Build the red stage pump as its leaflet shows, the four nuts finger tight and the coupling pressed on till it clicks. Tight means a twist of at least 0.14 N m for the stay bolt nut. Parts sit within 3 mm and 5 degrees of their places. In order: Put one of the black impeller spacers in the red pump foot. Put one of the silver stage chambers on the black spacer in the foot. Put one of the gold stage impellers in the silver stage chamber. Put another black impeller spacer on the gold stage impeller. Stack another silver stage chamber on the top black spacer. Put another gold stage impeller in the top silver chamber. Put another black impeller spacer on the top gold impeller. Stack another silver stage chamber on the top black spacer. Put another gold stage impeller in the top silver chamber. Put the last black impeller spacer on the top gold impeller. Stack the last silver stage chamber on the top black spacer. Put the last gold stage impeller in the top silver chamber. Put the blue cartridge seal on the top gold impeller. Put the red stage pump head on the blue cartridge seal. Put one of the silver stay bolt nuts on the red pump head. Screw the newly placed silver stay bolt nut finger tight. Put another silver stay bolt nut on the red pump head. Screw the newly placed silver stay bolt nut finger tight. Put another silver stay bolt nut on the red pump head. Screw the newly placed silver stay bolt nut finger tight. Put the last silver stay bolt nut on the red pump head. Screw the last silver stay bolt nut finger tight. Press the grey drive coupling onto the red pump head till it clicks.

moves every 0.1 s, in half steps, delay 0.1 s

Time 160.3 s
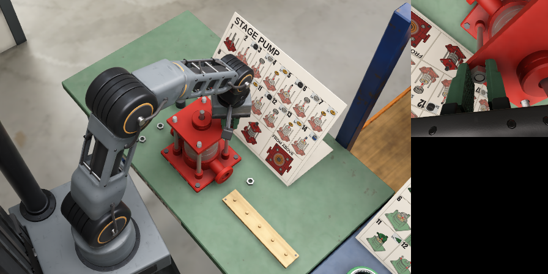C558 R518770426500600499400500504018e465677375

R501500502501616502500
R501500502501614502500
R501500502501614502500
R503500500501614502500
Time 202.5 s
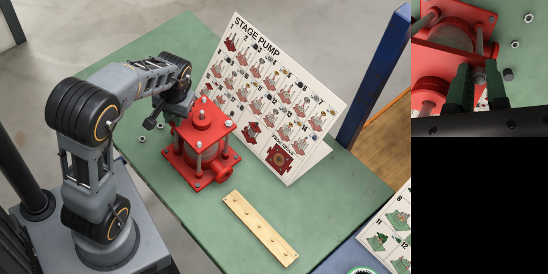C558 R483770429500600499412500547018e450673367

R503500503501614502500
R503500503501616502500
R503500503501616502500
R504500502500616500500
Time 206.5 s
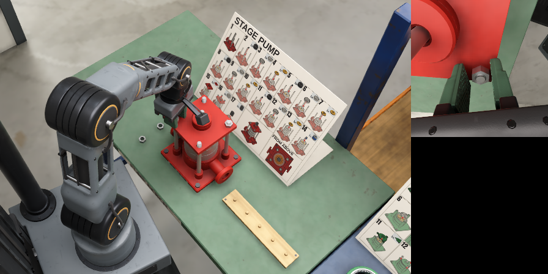C558 R483770430501600500454500411028e450673367

R500500500499392498472
R500500500500434500500
R500500500500478500500
hold
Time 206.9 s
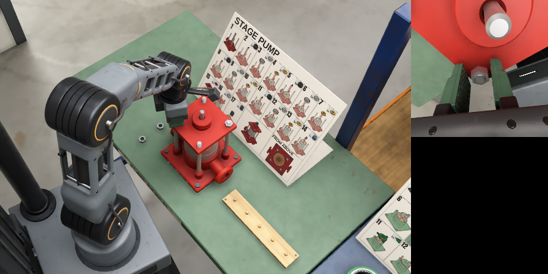C558 R483770430501600500524500403028e450673367

hold
hold
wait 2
R500500500501548502500
R500500500501596502500
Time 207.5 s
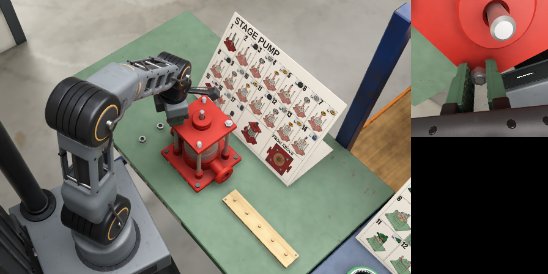C558 R484771429501600500525499403018e450673367

R500500500500614500500
R498500501500614500500
R500500503501614502500
R500500503501616502500
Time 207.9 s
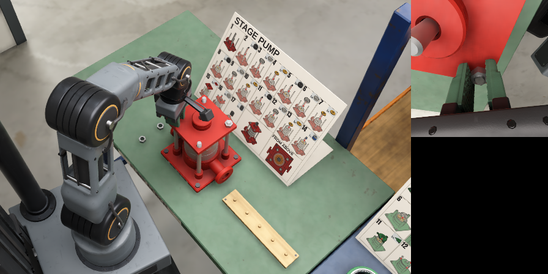C558 R484771429501600499449499414018e450673367

R500500503500616500500
R500500503501614502500
R500500503501616502500
R501500504501616502500
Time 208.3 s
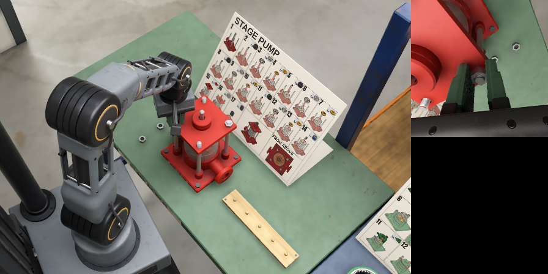C558 R483771429500600499401500483018e450673367

R503500503501614502500
R503500503501614502500
R503500503501616502500
R503500503500616500500
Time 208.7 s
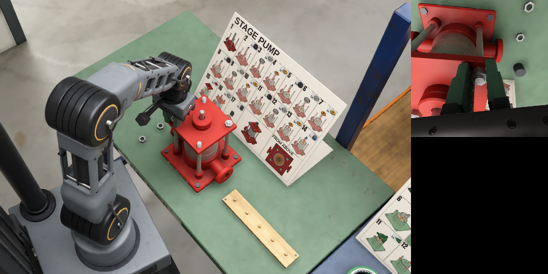C558 R483771429499600499424500565018e450673367

R503500503500614500500
R503500503501614502500
R504500502501616502500
R504500502500616500500
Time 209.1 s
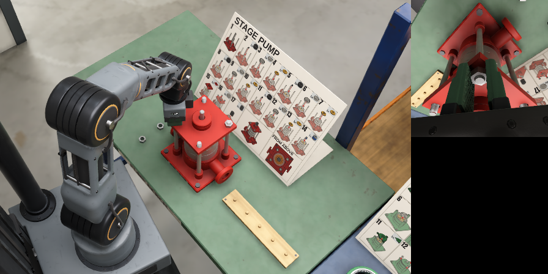C558 R483771429499600500500500600018e450673367

R504500502500616500500
R503500500500616500500
R503500500500616500500
R503500500500614500500
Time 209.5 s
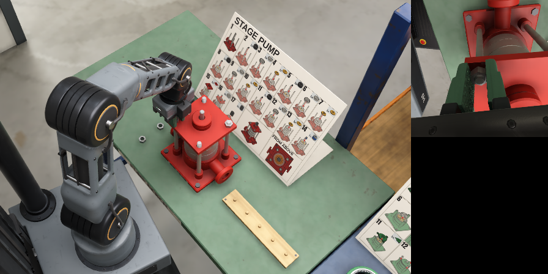C558 R483771430499600500577500564018e450673367

R503500500500614500500
R503500500500606500510
R502500499500568500500
R502500499500524500500
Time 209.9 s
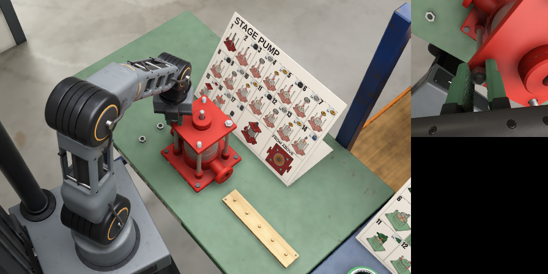C558 R483771430500600500599500485018e450673367

hold
R500500500500492500500
R500500500500452500500
R500500500500408500500
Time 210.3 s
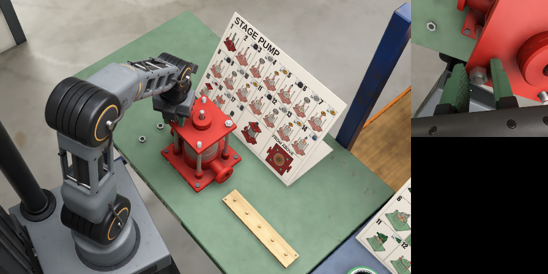C558 R484771429500600500597500476028e450673367

R500498500500388500500
R500498500500384500500
R500500500500384500500
R500502500500384500500
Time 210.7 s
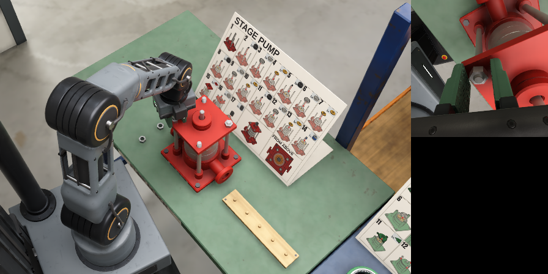C558 R483771430500600501586500550028e450673367

R500500500502386499500
R500500500502386499500
R502500499499384498500
R500500500499386498500
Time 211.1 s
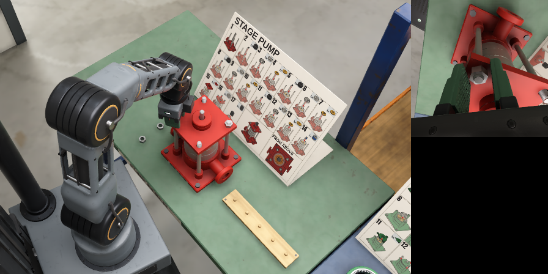C558 R483771430499600501517499599028e450673367

R500500500500386500500
R499500498500384500500
R500500500500386500500
R500500500499384498500
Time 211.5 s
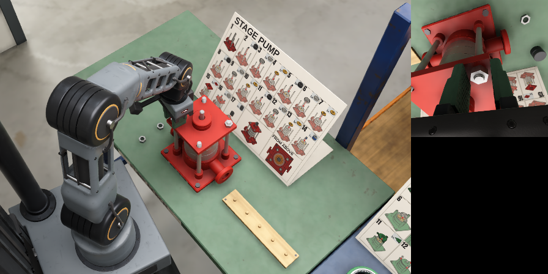C558 R483771429499600500435500576028e451673367

R502500499500384497500
R500500500500386500500
R500498500500386500500
R500500500500384500500
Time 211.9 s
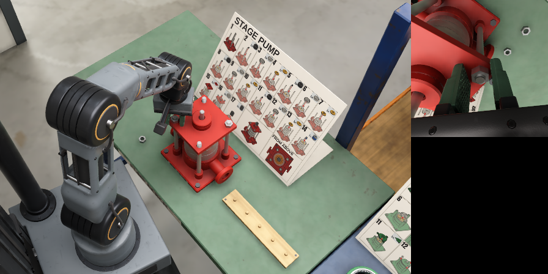C558 R483771429500600499400500499028e451673367

R500500500500384500500
R500500500500386497500
R500500500500386497500
R500500500500386500500
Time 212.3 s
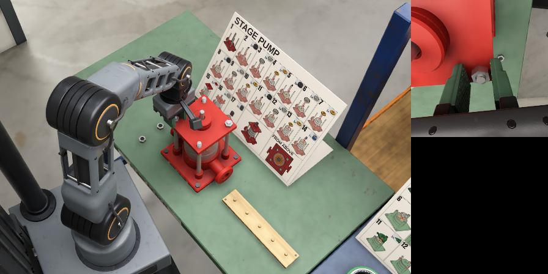C558 R484771430501600499436500423028e450673367

R500500500500384500500
R500500500500392500472
R500498500500434500500
R501500502500478500500
